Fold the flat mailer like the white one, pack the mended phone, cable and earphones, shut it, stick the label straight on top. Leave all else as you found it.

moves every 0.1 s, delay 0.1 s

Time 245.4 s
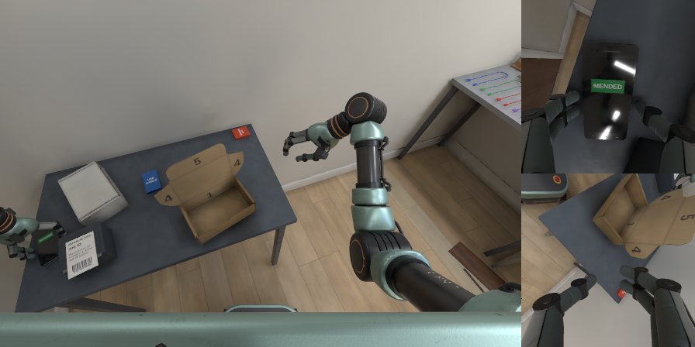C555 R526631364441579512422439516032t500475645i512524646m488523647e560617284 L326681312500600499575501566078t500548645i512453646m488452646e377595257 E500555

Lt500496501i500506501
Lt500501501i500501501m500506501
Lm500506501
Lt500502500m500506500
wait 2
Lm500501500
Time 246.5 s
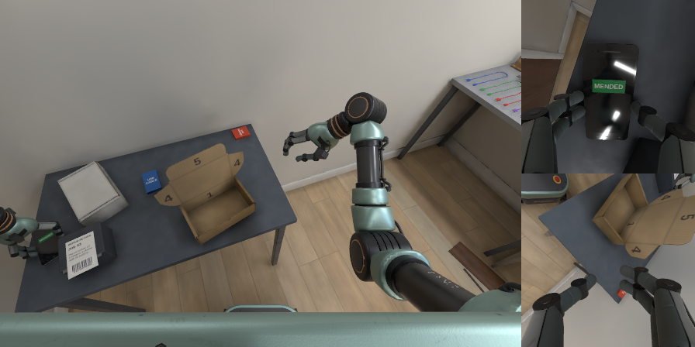C555 R526631364441579512422439516032t500475645i512524646m488523647e560617284 L326681312500600500575501566063t500540645i512459646m488460646e376595257 E500555

L502504498t500476495i500521497m500525496
Lt500482497i500517498m500521497
Lt500486498i500513499m500516498
L503506499t500485497i500514498m500516498
L503504499
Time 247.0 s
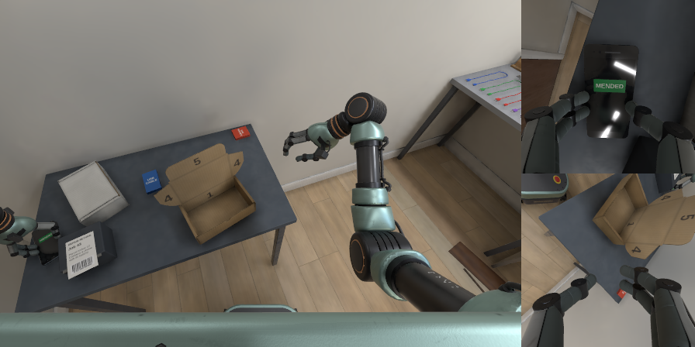C555 R525631364440579512422439516032t500475645i512524646m488523647e560617284 L326680312500600500575500566050t500533644i512466646m488466646e376595257 E500555

L503503498t500483496i500515498m500518497
L503501498
L503498499t500481495i500516497m500519496
L503496499
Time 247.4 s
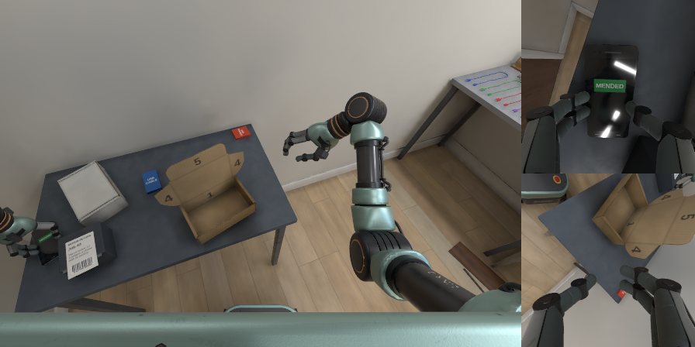C555 R526631364441580512422439516032t500475645i512524646m488523647e561617284 L326680312500600499575501566049t500533644i512466646m488467646e376594255 E500555

L502491499t500479494i500517496m500520495
L501486498
L501478498t500477494i500518496m500521495
L501472499
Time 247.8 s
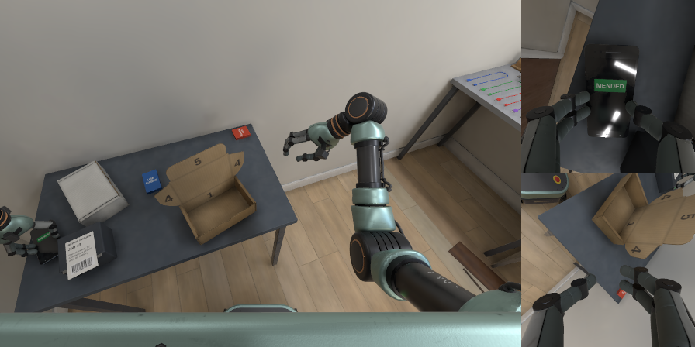C555 R526631364441580512422439516032t500475645i512524646m488523647e561617284 L327677311501600500575500566049t500533645i512467646m488467646e375593253 E500555

L501466499t500475493i500520496m500522495
L501463499
L501463498t500473492i500520495m500523494
L501468498t500473491i500521494m500524493
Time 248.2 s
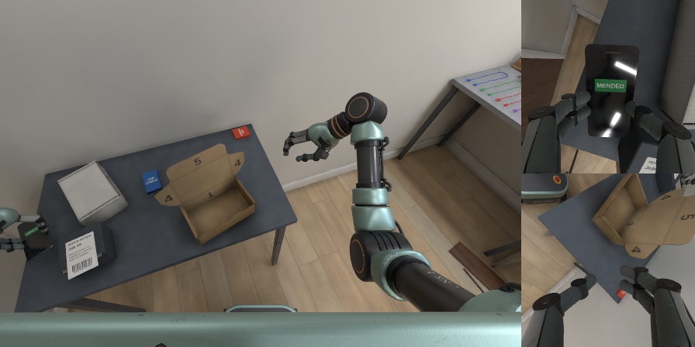C555 R526631364441580512422439516032t500475645i512524646m488523647e561617284 L327663312500600500575500566049t500534645i512467647m488468647e370586247 E500555

L502480499t500472491i500522494
hold
hold
hold
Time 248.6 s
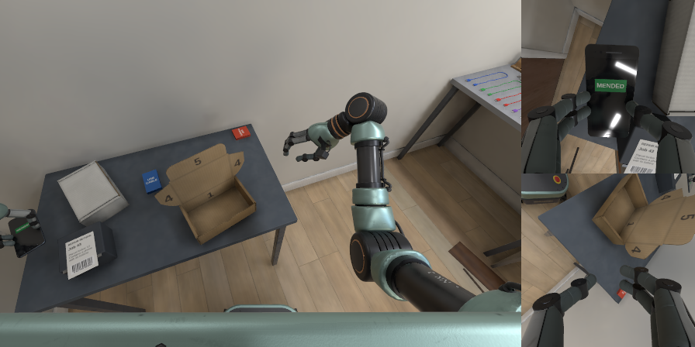C555 R526631364441580512422439516032t500475645i512524646m488523647e561617284 L327657312501600500575500566049t500534645i512467647m488468647e366579245 E500555

B498502497
B494509488
B486520473
B479532459
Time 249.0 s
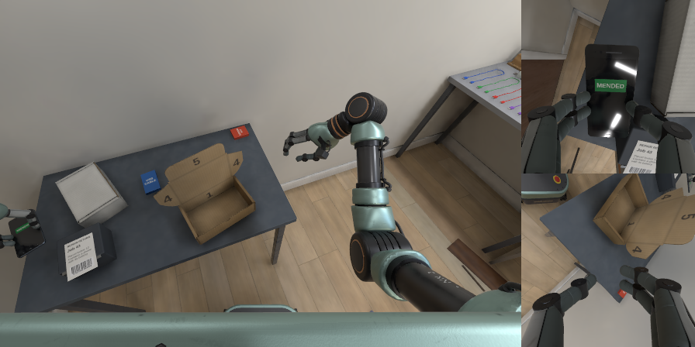C555 R525631363440579512422439516032t500475645i512524646m488523647e560617284 L327657311500600500575500566049t500534645i512467647m488468647e366579244 E500555

B473542447
B469549438
B466554431
B464557425
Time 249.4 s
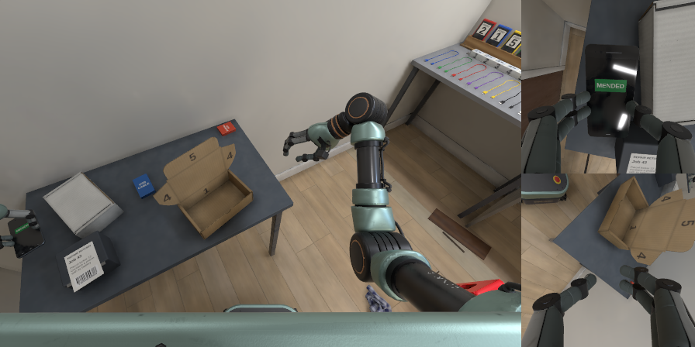C555 R526631363441580512422439516032t500475645i512524646m488523647e562617287 L327657311501600500575500566049t500534645i512467647m488468647e368578244 E500555

B464558425
B465557426
B468552433
B472544442
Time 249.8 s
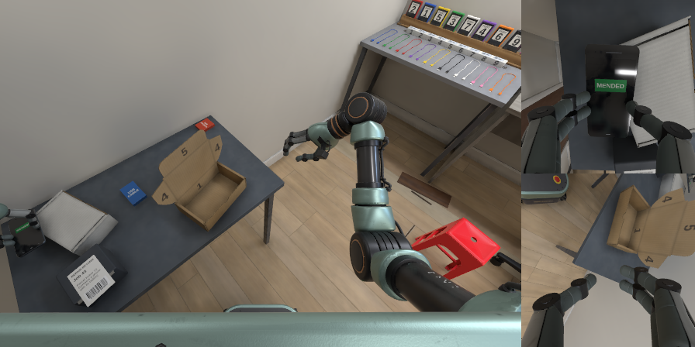C555 R526631364441580512422439516032t500475645i512524646m488523647e562617288 L327657312501600500575500566049t500534645i512467647m488468647e369579244 E500555

B476536452
B482527463
B489516478
hold
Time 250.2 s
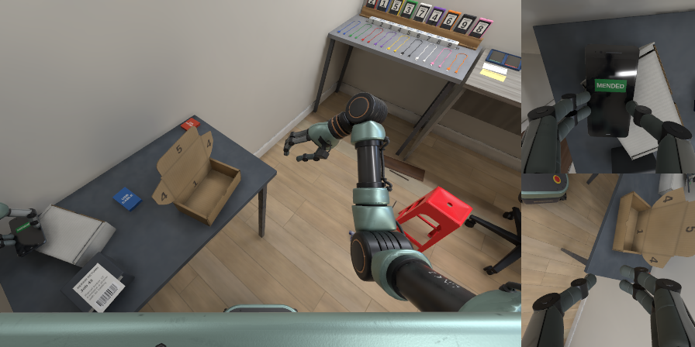C555 R527631364441580512422439516032t500475645i512524646m488523647e563617286 L328657312501600500575500566049t500534645i512467647m488468647e368579245 E500555

hold
hold
hold
hold
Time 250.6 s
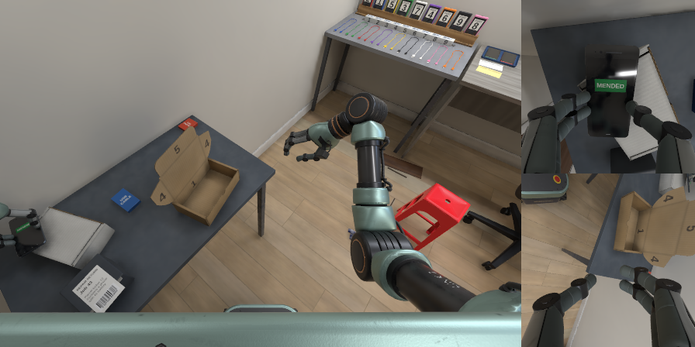C555 R526631364441579512422439516032t500475645i512524646m488523647e561617283 L327657312501600500575500566049t500534645i512467647m488468647e366579245 E500555

hold
L500498498
hold
hold
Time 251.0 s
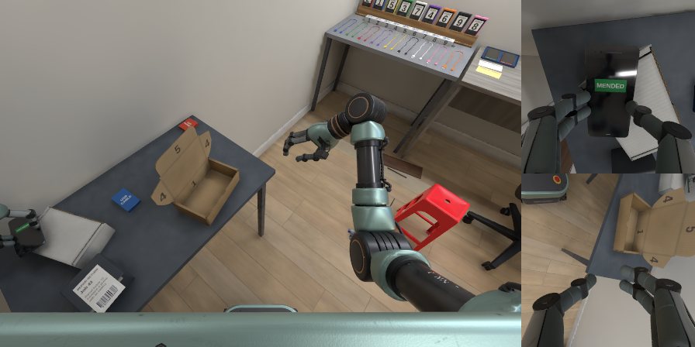C555 R526631364441580512422439516032t500475645i512524646m488523647e561617284 L327657312501600500575500566049t500534645i512467647m488468647e367579245 E500555

hold
L509492503500502500500
L517485508500505500500
L528474515500508500500
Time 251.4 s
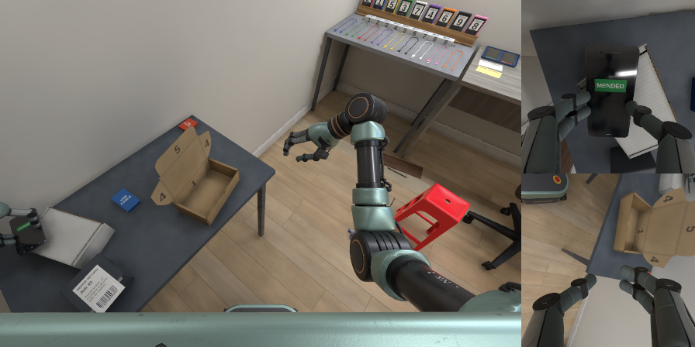C555 R526631364441580512422439516032t500475645i512524646m488523647e561617284 L329656313501600500576500565049t500534645i512467647m488468647e366578245 E500555

L536467520500511500500
L542464522500512500500
L545465521501513500500
L547470517501513500500
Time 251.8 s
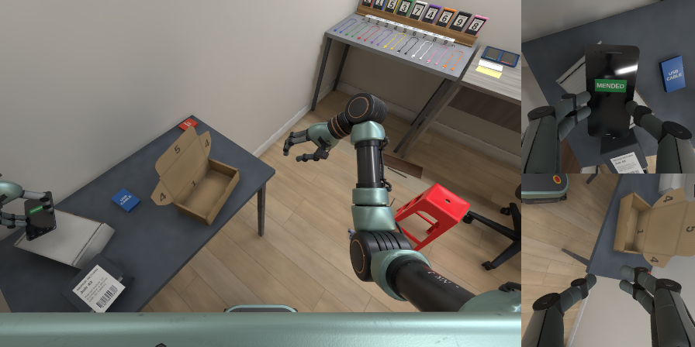C555 R526631364441580512422439516032t500475645i512524646m488523647e561617284 L344643321500600499585500552049t500534645i512467647m488468647e365574245 E500555

L550476511500514499500
L554488501500514499500
L555499492500514500500
L556507484500513500500
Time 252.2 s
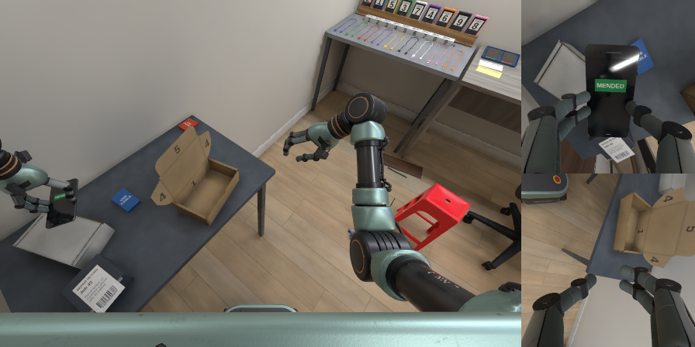C555 R526631364441580512422439516032t500475645i512524646m488523647e561617283 L364636325500600500594500534049t500534645i512467647m488468647e364573246 E500555

L556511481500512499500
L555513480500512499500
L556514480500513499500
L556513480500513499500
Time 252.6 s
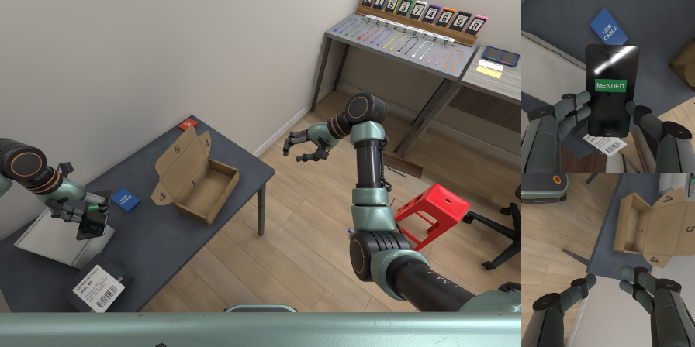C555 R526631364441580512422439516032t500475645i512524646m488523647e561617284 L387642318500600500599500517049t500534645i512467647m488468647e364574242 E500555

L556513480500512499500
L557513479501512500500
L556513480503511500500
L556513481506511499500
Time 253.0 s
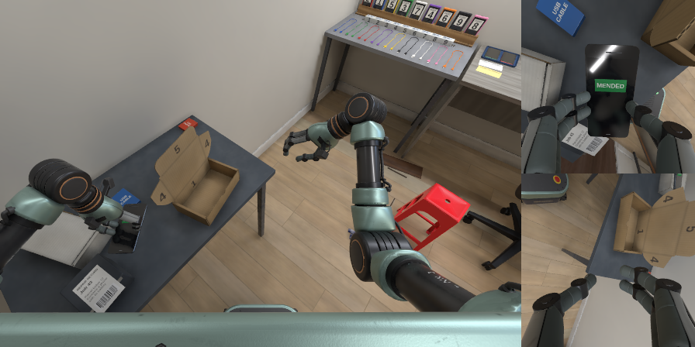C555 R526631364441580512422439516032t500475645i512524646m488523647e561617284 L410648310500600501600500499049t500534645i512467647m488468647e376597238 E500555

L553512486509511498500
L546509499510510499500
L538506513509509500500
L532504530507509502500
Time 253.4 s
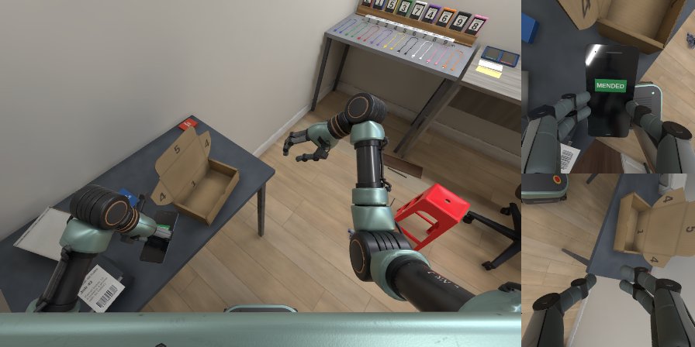C555 R526631364441580512422439516032t500475645i512524646m488523647e561617284 L429652308503599512599499485049t500534645i512467647m488468647e403620229 E500555

L529503544505510503500
L525501552501510503500
L523500555498509503500
L521500556495509502500
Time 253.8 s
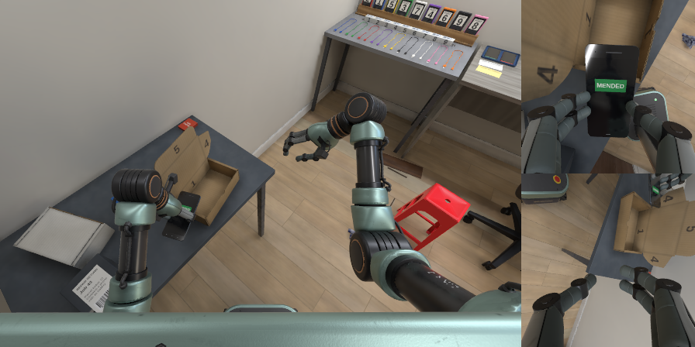C555 R525631364441580512422439516032t500475645i512524646m488523647e560617284 L439654323502599517596503473049t500534645i512467647m488468647e436630241 E500555

L521499556492509501500
L520500554491508501500
L519503550492507501500
L514511536494505500500
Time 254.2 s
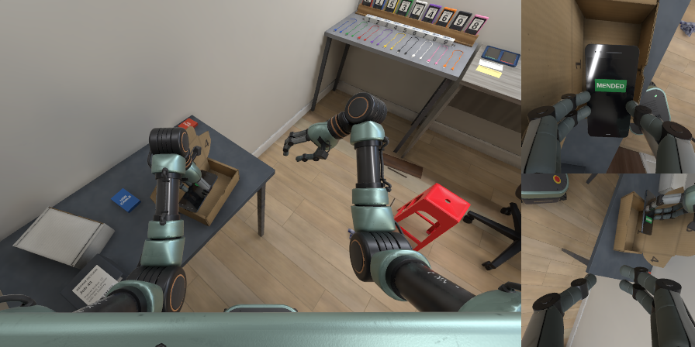C555 R526631363441580512422439516032t500475645i512524646m488523647e560617283 L449655349501600504592501460049t500534645i512467647m488468647e448624268 E500555

L508520521
L503529507499501500500
L500533501
L499532499
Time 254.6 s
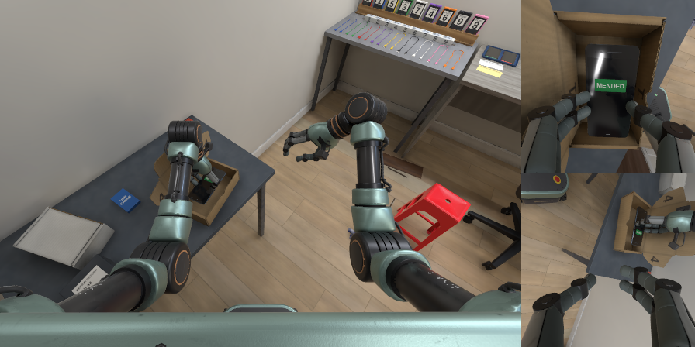C555 R526631363441579512422439516032t500475645i512524646m488523647e560617283 L452664357500600499590499456049t500534645i512467647m488468647e450619279 E500555

L499528498
L500521498
L500514499
L500508499
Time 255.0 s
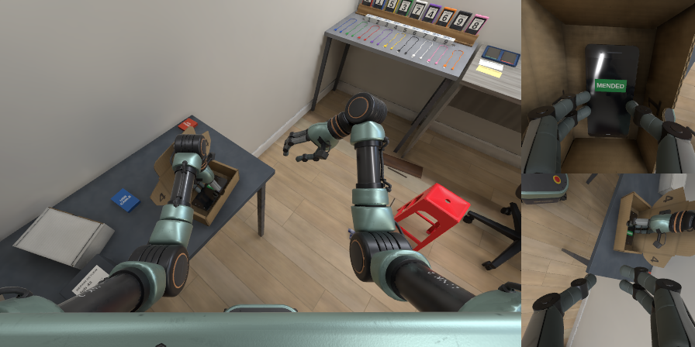C555 R526631363441579512422439516032t500475645i512524646m488523647e560617283 L452676357500600499590499456049t500534645i512467647m488468647e449620277 E500555

L500505499
L500503499
hold
hold
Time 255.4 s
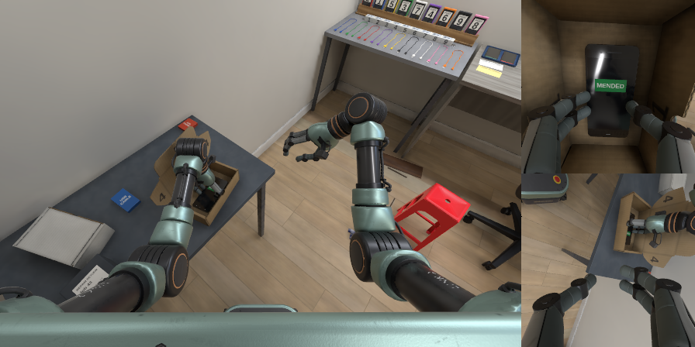C555 R526631363441579512422439516032t500475645i512524646m488523647e560617283 L452678357500600499590499456049t500534645i512467647m488468647e449620277 E500555

hold
hold
hold
L499499498
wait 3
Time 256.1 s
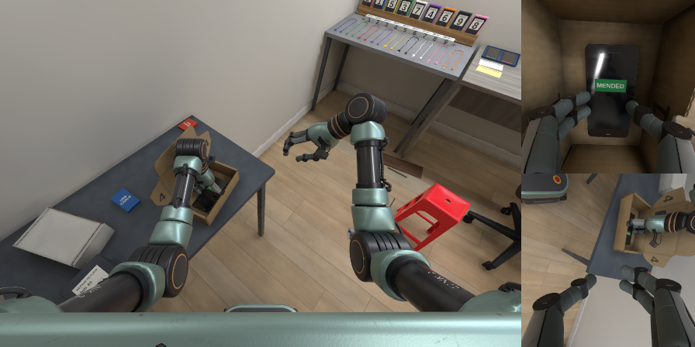C555 R526631363441579512422439516032t500475645i512524646m488523647e560617283 L452678357500600499590499456049t500534645i512467647m488468647e449620277 E500555

L500499500
L500500500
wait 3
Lt500479494i500516496m500518495
Lt500493499i500505499m500506499
Lt500503501i500497500m500497500
Lt500504501i500496500m500496500
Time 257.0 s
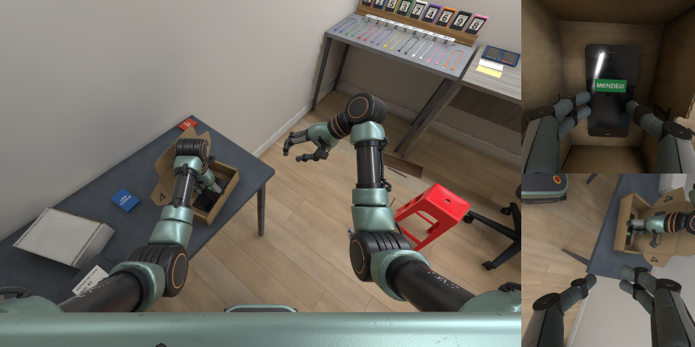C555 R526631363441579512422439516032t500475645i512524646m488523647e560617283 L452679357500600499590499456049t500534645i512467647m488468647e448620278 E500555

Lt500505501i500495500m500495500
Li500497500m500497500
Lt500502500i500499500
hold
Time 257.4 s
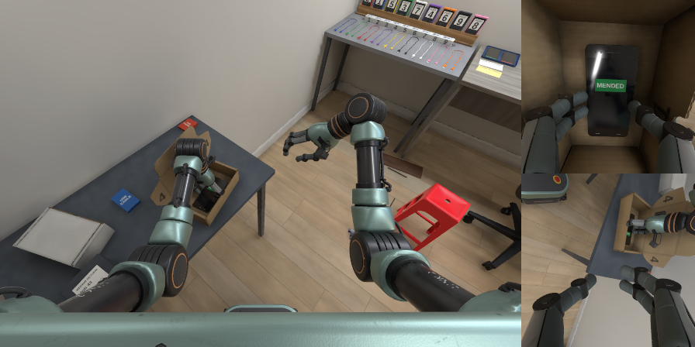C555 R526631363441579512422439516032t500475645i512524646m488523647e560617283 L452679357500600499590499456057t500538646i512463647m488464647e449620278 E500555

L500496498
L500490498
L500475499
L499461498501500500500t500499500
L497452492502500500500
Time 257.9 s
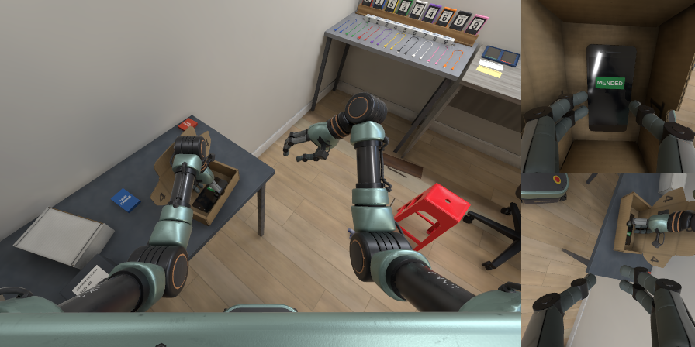C555 R526631363441579512422439516032t500475645i512524646m488523647e560617283 L452674357500600499590499456058t500539646i512463647m488464647e449620277 E500555

L495454483503501500500
L491463470506502501500
L487475458510503501500
L484481449513503501500
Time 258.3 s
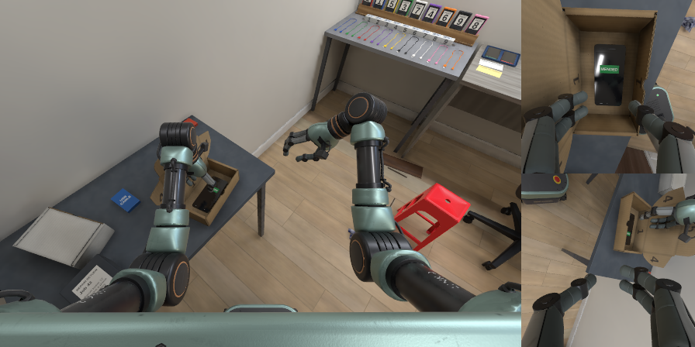C555 R526631363440579512422439516032t500475645i512524646m488523647e560617283 L450656351500600505589502455057t500538646i512463647m488463647e450622272 E500555

L482482444515503501500
L480483443515502501500
L478488452511502500500
L476492464506502499500
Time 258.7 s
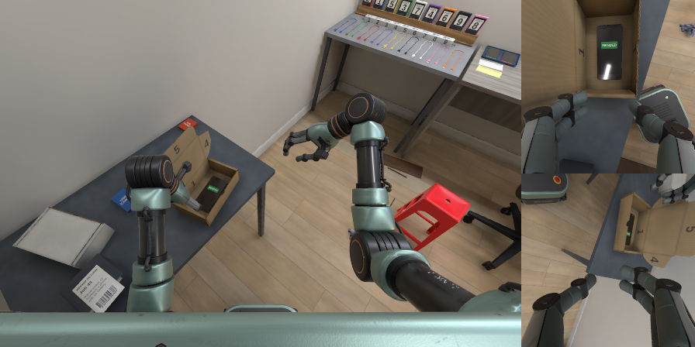C555 R526631363440579512422439516032t500475645i512524646m488523647e560617284 L443649330500597525587513453057t500538646i512463647m488463647e445630245 E500555

L473496473501503498500
L467502483494503498500
L462507492488502499500
L458509499484501499500
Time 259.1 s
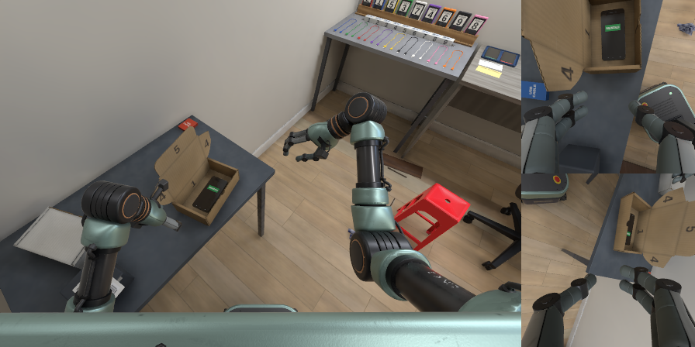C555 R526631364440579512422439516032t500475645i512524646m488523647e560617284 L432647319502596528586512450057t500538646i512463647m488463647e414625232 E500555

L448513502482501501500
L438516505482502503500
L434518509487502502500
L437517514493501501500
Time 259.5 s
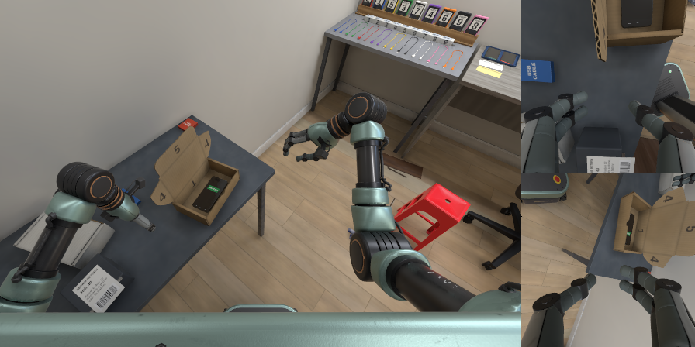C555 R526631364441579512422439516032t500475645i512524646m488523647e561617284 L411653319501600504585501447057t500538646i512463647m488463647e391612241 E500555

L444514528
L454512542501501501500
L466509554
L473507559502500501500
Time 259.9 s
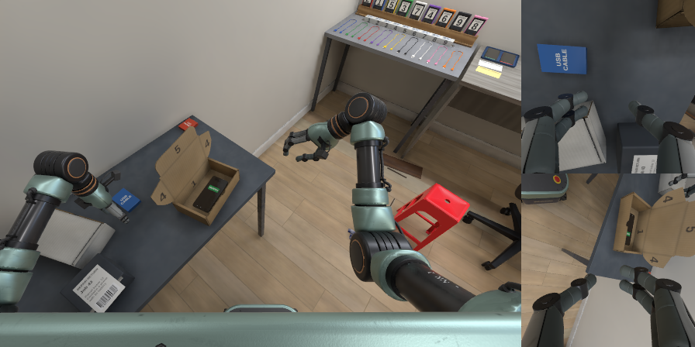C555 R526631364441580512422439516032t500475645i512524646m488523647e561617284 L387660330501600498584498446057t500538646i512463647m488463647e387608252 E500555

L482504550502500500500
L488503535
L494501519
hold
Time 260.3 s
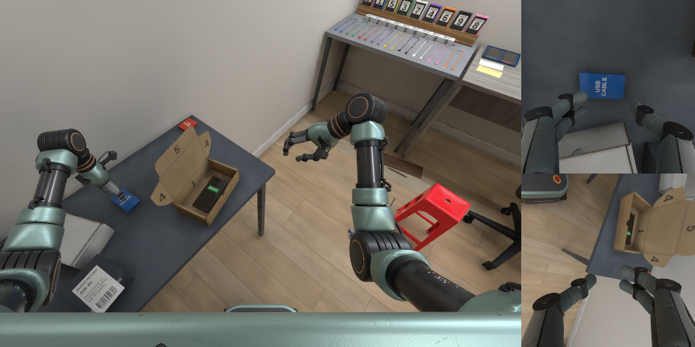C555 R526631363441580512422439516032t500475645i512524646m488523647e561617283 L378663349502600499584498446057t500538646i512463647m488463647e395607272 E500555

hold
hold
hold
hold
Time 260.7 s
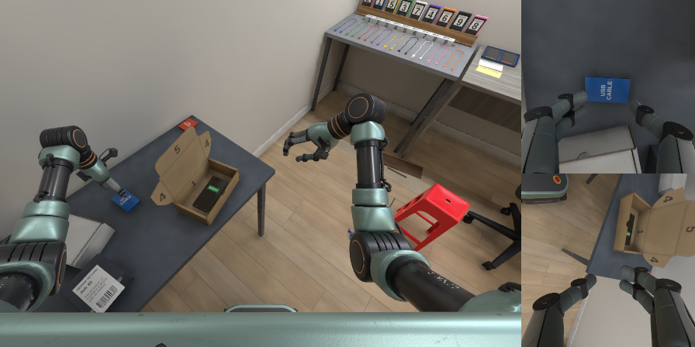C555 R526631363441580512422439516032t500475645i512524646m488523647e561617284 L377663352501600500584499446057t500538646i512463647m488463647e397607275 E500555

hold
hold
L501498500
hold
hold
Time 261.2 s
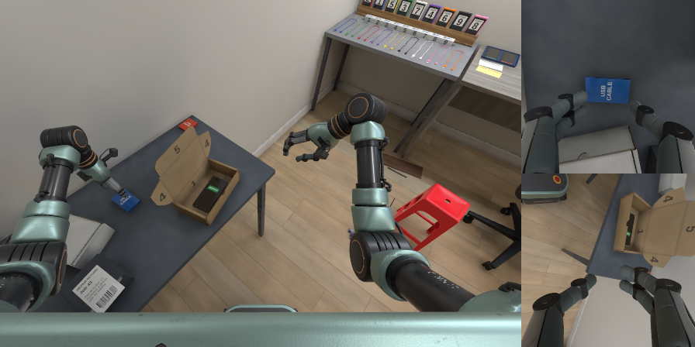C555 R526631363441580512422439516032t500475645i512524646m488523647e561617283 L377663352501600500584499446057t500538646i512463647m488463647e397607275 E500555

L501499498
L501501498t500507500i500493500m500492500
L501506498t500516500i500484500m500484500
L501512499t500523500i500477500m500477500
L501517498t500521500i500477500m500477500
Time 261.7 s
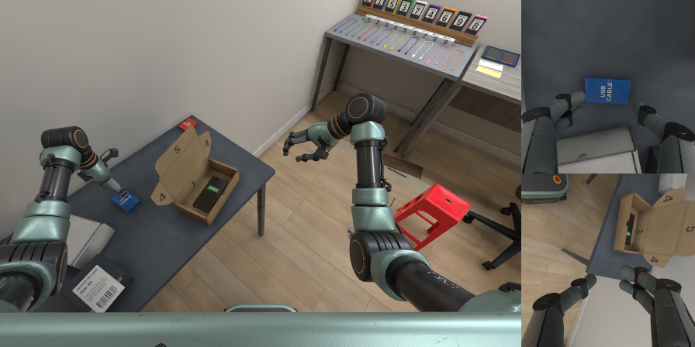C555 R526631363441580512422439516032t500475645i512524646m488523647e561617283 L377664352501600500584499446071t500545646i512457647m488456647e397607275 E500555

L500520499t500515499
L500521498500501501500t500509499
L501520499
L501519499
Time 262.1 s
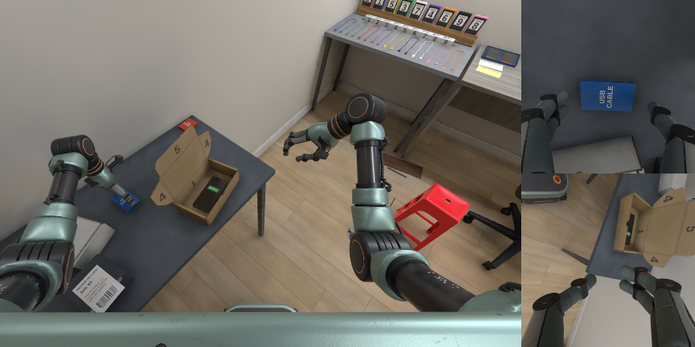C555 R526631363441580512422439516032t500475645i512524646m488523647e561617283 L377672352501600499584499445114t500566646i512435647m488434647e399608275 E500555

L501516499t500501500
L501512499t500499500
L501506499t500499500
L501502499
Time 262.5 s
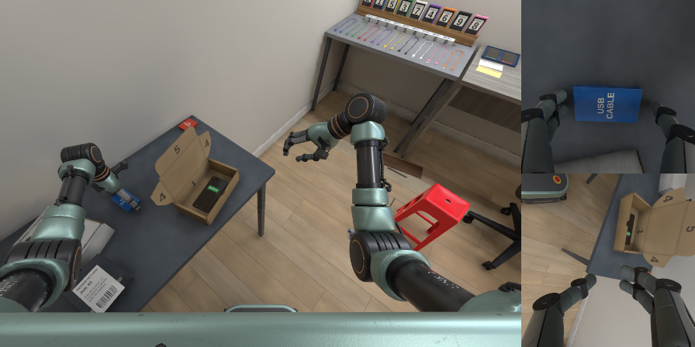C555 R526631363441580512422439516032t500475645i512524646m488523647e561617283 L377680351500600499584499445117t500568645i512434647m488434647e402609277 E500555

hold
hold
Lt500495500i500504500m500504500
hold
Lt500496500i500504500
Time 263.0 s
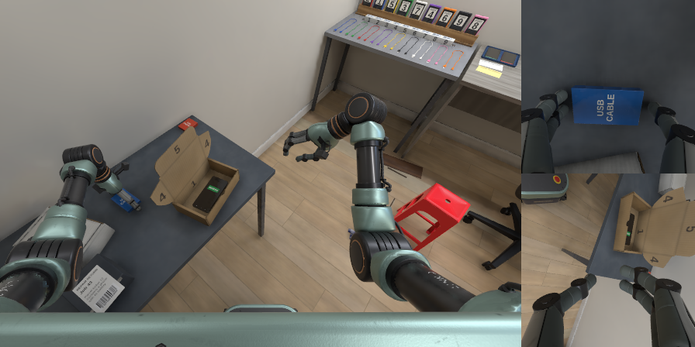C555 R526631363441580512422439516032t500475645i512524646m488523647e561617283 L377680352500600500584500445111t500565645i512436647m488436647e402609277 E500555

Lt500497500i500504500m500503500
Li500504500m500503500
Lt500498500i500504500m500503500
L500499499t500497500i500504500m500503500
Lt500497500i500504500m500504500
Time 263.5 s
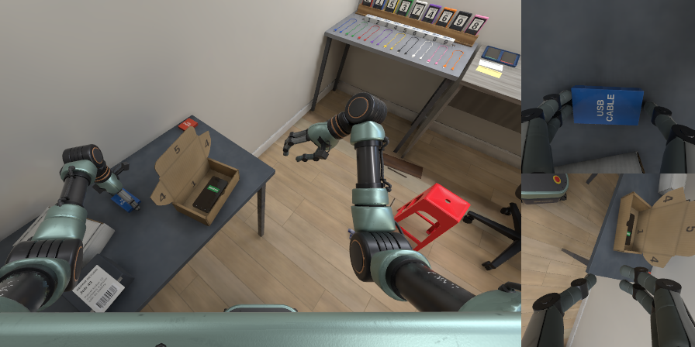C555 R526631363441580512422439516032t500475645i512524646m488523647e561617283 L377680352500600500584499445101t500560646i512442647m488441647e402609277 E500555

Lt500497500i500504500
Lt500497500i500504500m500504500
Lt500497500i500504500m500504500
Lt500497500i500504500m500504500
Lt500502500i500499500m500504500
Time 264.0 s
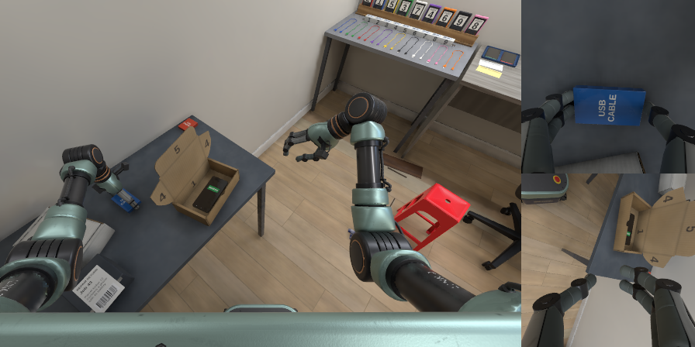C555 R526631363441580512422439516032t500475645i512524646m488523647e561617283 L377681352500600500584500445093t500556645i512446647m488446647e402609277 E500555

Li500499500m500504500
Lt500497500i500502500m500501500
Lt500492500i500505500m500503500
Lt500489501i500508501m500506501
Lm500507501
L501497499t500490500i500509500m500509500
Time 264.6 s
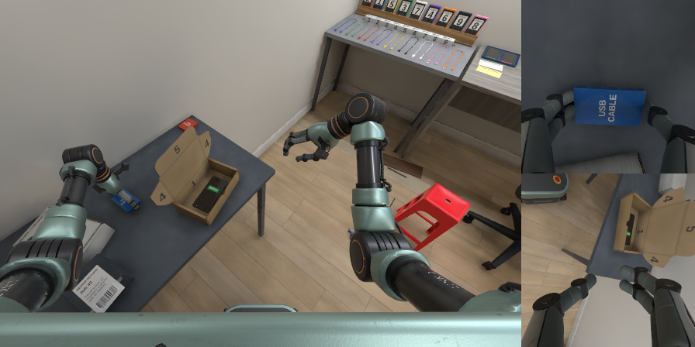C555 R526631363441580512422439516032t500475645i512524646m488523647e561617283 L377681352500600500584500445090t500555646i512447647m488447647e402609277 E500555

L501495499t500491500
L500487499
L500476499m500507500
L500466498
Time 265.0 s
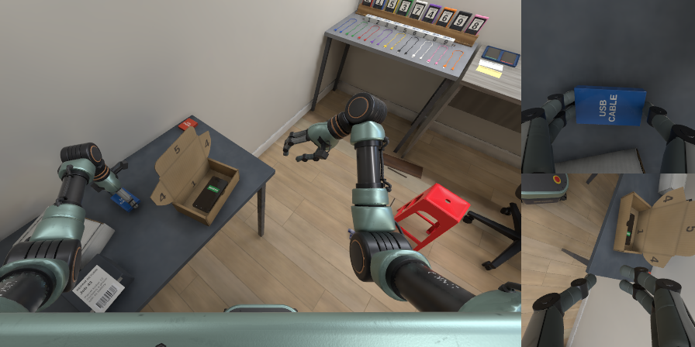C555 R526631363441580512422439516032t500475645i512524646m488523647e561617283 L377677352500600500584500445089t500555645i512449647m488449647e401609276 E500555

L501459498
L501461499
L500467500
L501480499
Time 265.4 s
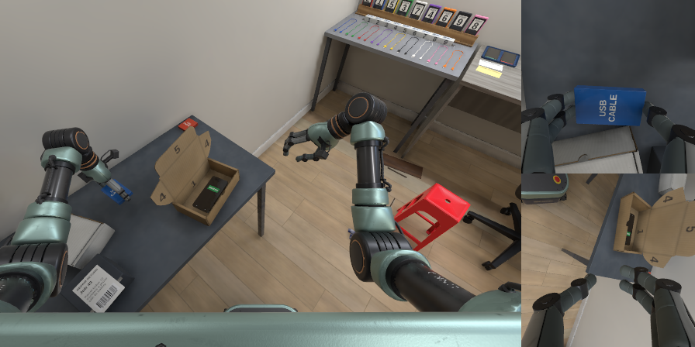C555 R526631363441580512422439516032t500475645i512524646m488523647e561617284 L377663352500600500584500445089t500555645i512449647m488449647e397607274 E500555

L501490499
hold
hold
hold
L508498492501503500500
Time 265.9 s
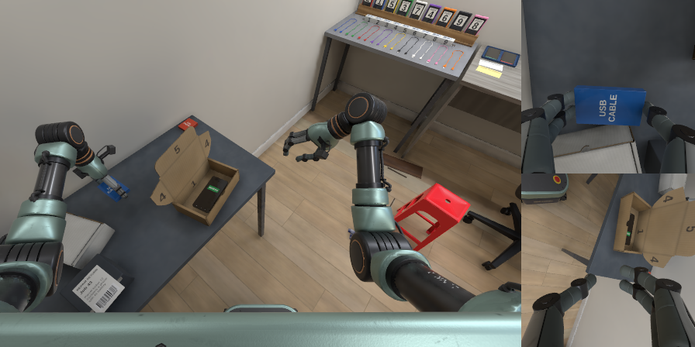C555 R526631363441580512422439516032t500475645i512524646m488523647e561617283 L377659351500600499584500445089t500555645i512449647m488449647e396606274 E500555

L517497483501507500500
L528497471500512500500
L537496462500515500500
L542496458500517500500
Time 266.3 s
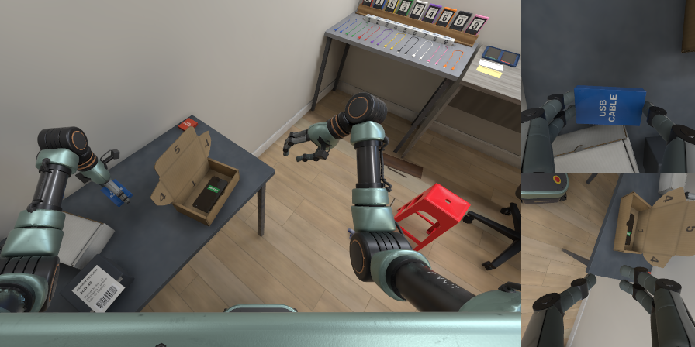C555 R526631363441580512422439516032t500475645i512524646m488523647e561617283 L383659346500600500578500438089t500555645i512449647m488449647e394609267 E500555

L543496457499518500500
L544496457499519499500
L543496457500518499500
L543496457500517499500
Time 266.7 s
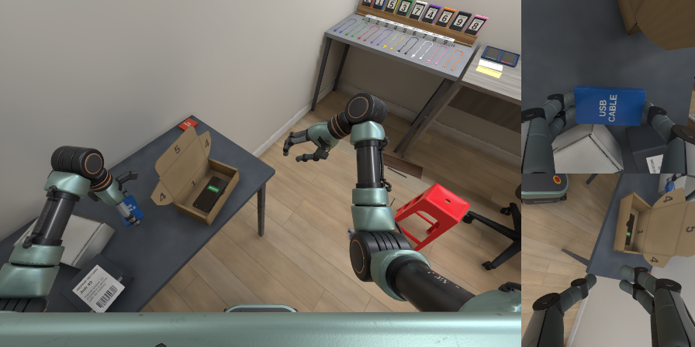C555 R526631364441580512422439516032t500475645i512524646m488523647e561617284 L400657329500600500560500420089t500555645i512449647m488449647e393613251 E500555

L544496456500518500500
L544496457501518500500
L543496459502518499500
L543497468506518499500
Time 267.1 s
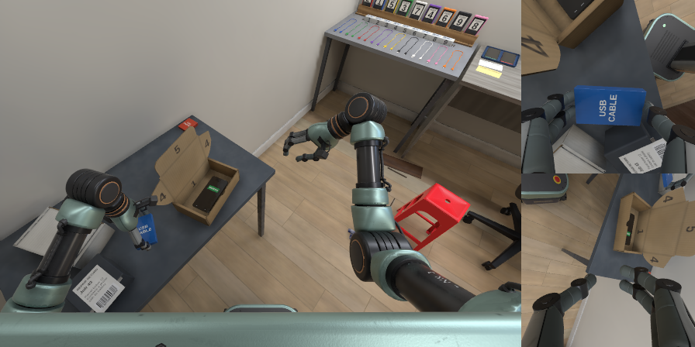C555 R526631364441580512422439516032t500475645i512524646m488523647e561617284 L418656311500600502538502408089t500555645i512449647m488449647e398617236 E500555

L540497482510519500500
L535498505511519501500
L529498528509519503500
L523499546505518504500
